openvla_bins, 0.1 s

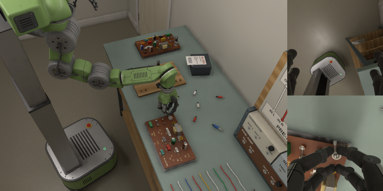R 127 80 1294, 9 72 69, 83 -43 35, 2, tips 18 -9 147, 18 10 147, -18 6 146, -18 -7 146. L -393 -596 1698, 1 63 78, 100 1 -1, 126, tips 18 74 147, 18 -74 147, -18 -74 147, -18 74 147. Base. Camera 1124, -1 -63 -77

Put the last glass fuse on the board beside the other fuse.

124 136 122 126 136 138 0 128 128 128 128 128 128 128 128 128 128 128 128 128 128 128 128 128 128 255 128 128 128 128 128 128 128 128 128 128 128 128 128 128 128
